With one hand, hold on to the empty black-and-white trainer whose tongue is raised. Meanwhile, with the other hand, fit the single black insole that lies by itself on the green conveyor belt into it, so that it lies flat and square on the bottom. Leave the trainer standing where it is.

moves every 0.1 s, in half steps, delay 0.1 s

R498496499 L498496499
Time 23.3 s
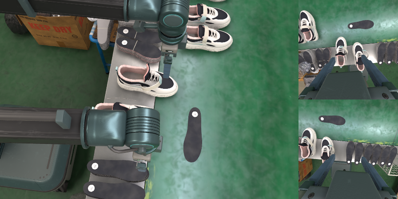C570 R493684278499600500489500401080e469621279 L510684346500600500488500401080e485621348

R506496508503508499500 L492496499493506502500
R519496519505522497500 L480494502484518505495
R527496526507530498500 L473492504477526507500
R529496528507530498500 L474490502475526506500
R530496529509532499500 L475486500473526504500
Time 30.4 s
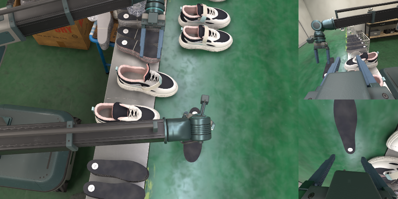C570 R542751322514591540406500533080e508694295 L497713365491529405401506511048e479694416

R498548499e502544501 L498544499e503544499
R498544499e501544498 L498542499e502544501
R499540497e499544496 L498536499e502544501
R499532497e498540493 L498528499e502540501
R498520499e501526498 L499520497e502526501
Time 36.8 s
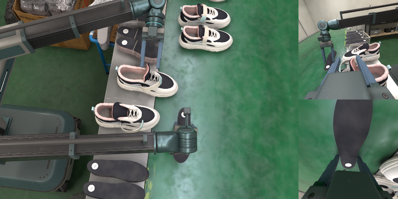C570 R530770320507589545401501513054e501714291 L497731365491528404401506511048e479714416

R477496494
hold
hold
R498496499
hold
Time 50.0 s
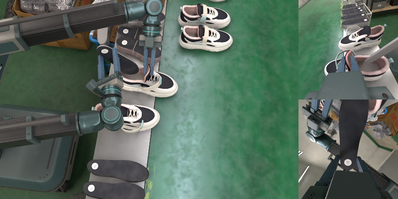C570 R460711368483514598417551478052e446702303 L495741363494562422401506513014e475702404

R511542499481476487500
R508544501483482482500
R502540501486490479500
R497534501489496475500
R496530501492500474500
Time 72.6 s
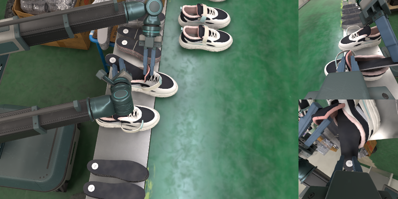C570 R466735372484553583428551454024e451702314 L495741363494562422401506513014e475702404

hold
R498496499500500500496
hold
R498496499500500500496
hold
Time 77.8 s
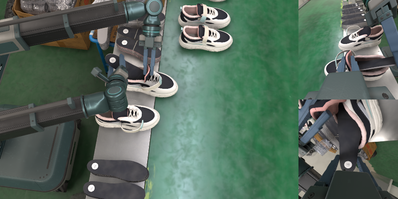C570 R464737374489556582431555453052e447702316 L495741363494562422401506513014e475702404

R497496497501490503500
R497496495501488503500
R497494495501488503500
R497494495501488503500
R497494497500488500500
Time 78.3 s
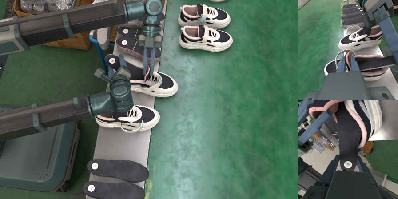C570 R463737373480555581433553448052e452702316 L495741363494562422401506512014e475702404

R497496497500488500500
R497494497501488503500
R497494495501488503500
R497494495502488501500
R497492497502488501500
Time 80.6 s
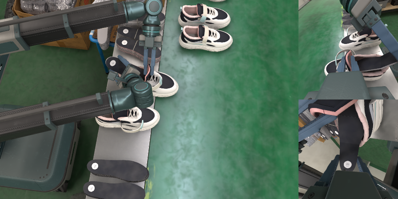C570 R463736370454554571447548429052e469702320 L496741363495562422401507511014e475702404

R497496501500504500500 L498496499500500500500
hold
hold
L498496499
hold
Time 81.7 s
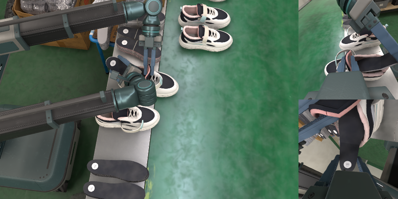C570 R463736370450554568450546427052e470702321 L496741363496562422401507511014e474702404

R495500496494490506500
R496502494492490506500 L498496499500502500500
R500504494492492504500
R503506492494496500500
R504510493492498497500
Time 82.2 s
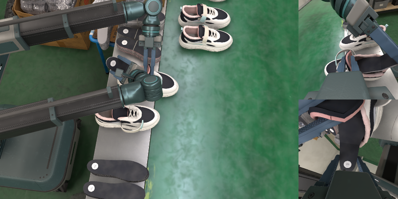C570 R464737370443555561454541421052e475702325 L496741362496562422401507511014e474702404

R504512493493500496500
R507510492493500496500
R504506493
hold
hold
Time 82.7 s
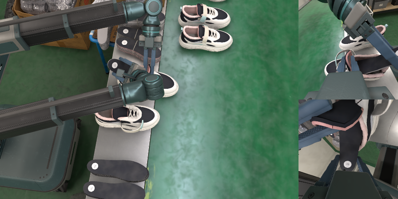C570 R465739369444558559457540419052e476702326 L496741362495562422401507511014e474702404

R499500496498502499500
hold
R504502495496500499500
R506504494
R508504494496500499500
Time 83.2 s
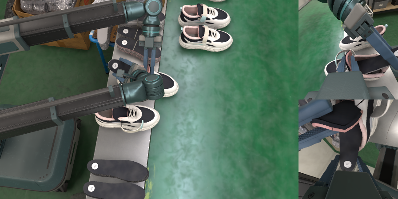C570 R465739369445559558457540419052e476702326 L496741362495562422401507511014e474702404

R508502494497500497500
R510504495497498497500
R506502496
R503498497
hold
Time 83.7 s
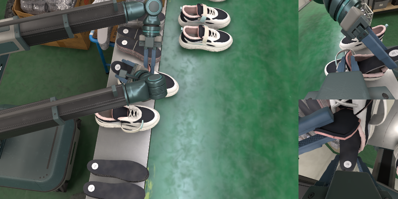C570 R467741368445561556459539418052e478702326 L496741362496562422401507511014e475702404

hold
hold
R503500499499500497500
R505502497
R508502496499498496500
R510504495499496496500
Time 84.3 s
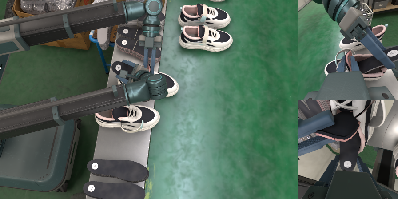C570 R468741368445562556460539417052e478702326 L496741362496562422401507511014e474702404

R508502496499498496500
R503500499
hold
hold
R498496499500500500512
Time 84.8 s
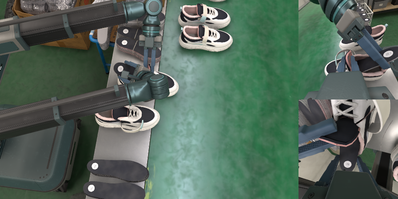C570 R470742367446564555462540417052e480702326 L496741362496562422401507511014e475702404

hold
hold
hold
hold
hold
R489490501506506500504
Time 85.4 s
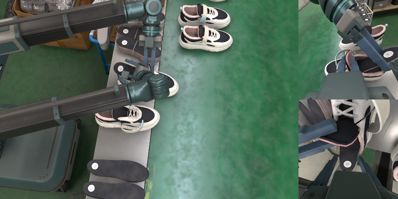C570 R470742367446564555462540417064e480702326 L496741362496562422401507511014e475702404

R481482500513514498506
R477478499516518497500 L498496499
R479478501516518495500
R480478504516516495500
R480478502515516494500
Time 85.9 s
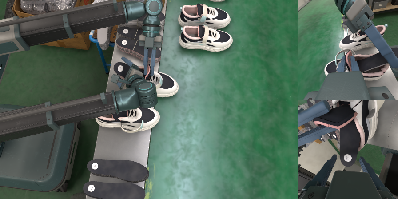C570 R466738368456558569453550428070e470702320 L496741363495562422401507512014e475702404

R482480503515518492500
R482480504514518490500
R484482505512516489500
R484484505512516489492
R484484505511514487500
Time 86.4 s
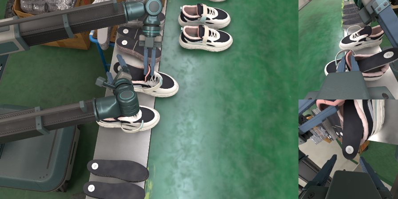C570 R461734369472551581447563442070e456702313 L496741362495562422401507512014e475702404

R485486506509514484500
R487490506508512482492
R487492506506510483500
R492494504503506491492
R496496501501502496500
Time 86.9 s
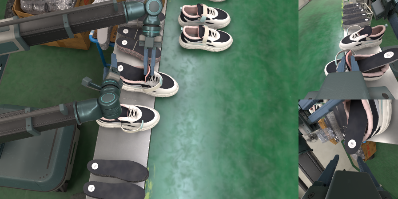C570 R458732371488548587451574453050e442702311 L496741362495562422401507512014e475702404

R498496499
R498496499500500500492
hold
R498496499500500500492
hold
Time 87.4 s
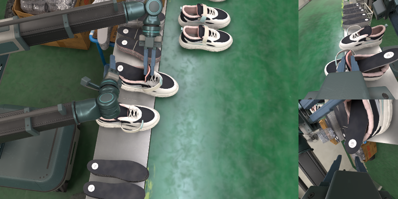C570 R458732371489548587452574453034e440702311 L496741363495562422401507512014e475702404

R498496499500500500492
hold
R498498499500500500492
hold
R499496497500500500493
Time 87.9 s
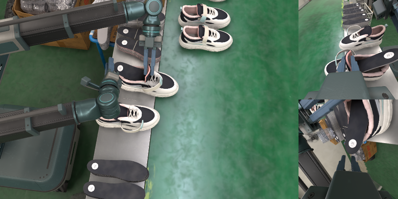C570 R458732371489548587452574453016e441702311 L496741363495562422401507512014e475702404

hold
R498496499501500498497
hold
R498498499500500500497
hold
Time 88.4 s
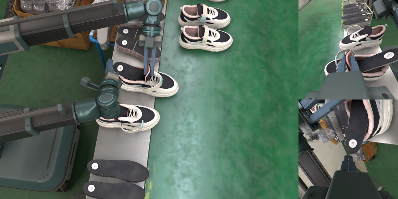C570 R458732371490548587452574453000e440702311 L496741363495562422401507512014e475702404

hold
hold
R501500498498498499500
R504504499496498499500
R506506500496498499500
R506506500496498499500
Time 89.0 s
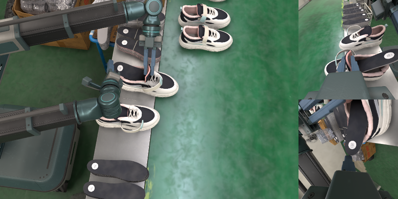C570 R459733371489549586453574452000e442702311 L496741363495562422401507512014e475702404

R507506498496498499500
R507506498496498499500
R507506498494498498500
R506506500494498498500
R506506500494498498500
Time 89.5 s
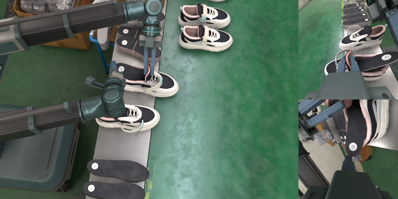C570 R461736371487553584454572447000e445702313 L496741363495562422401507512014e475702404

R504506499494496498500
R505506497494496498500
R507506498494498498500
R507506498494498498500
R507506498494498498500
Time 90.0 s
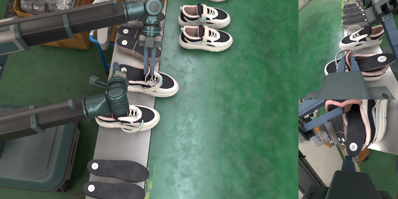C570 R463738371486557581457570443000e448702315 L496741363495562422401507512014e475702404

R506506500494498498500
R504506499495498496500
R505506497495498496500
R507506498495498496500
R507506498495498496500
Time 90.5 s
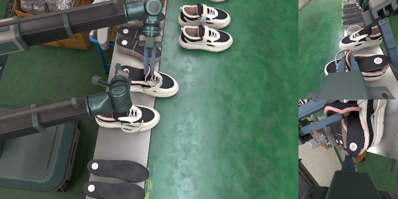C570 R465741371486561578460568439000e450702316 L496741363495562422401507512014e475702404

R507508498495498496500
R505506497494498498500
R503502499496500499500
hold
hold
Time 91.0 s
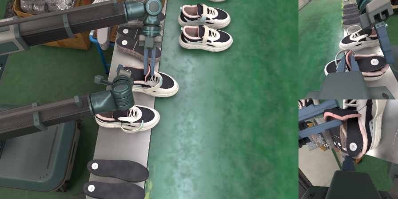C570 R467743371486565575462566436000e452702318 L496741363495562422401507512014e475702404

hold
R499482497510504489500
R500468494518508477500
R501466490519508468500
R507470492516506465500
R513484492506502464500
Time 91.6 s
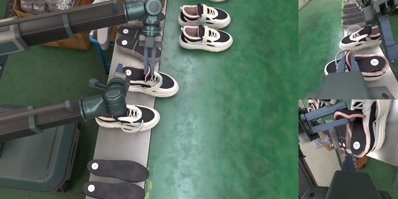C570 R468739370498558581470577444000e444702313 L496741363495562422401507512014e475702404

R518498491495500463500
R524504491491500463500
R528504492489500465500
R528504492487502464500
R523504493485502463500
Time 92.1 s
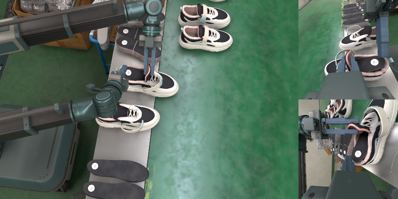C570 R473738368518557580497582442000e438702312 L496741363495562422401507512014e475702404

R516506495482504467500
R513510498480506472500
R509514499477508475500
R507516498473510479500
R504516499474510483500
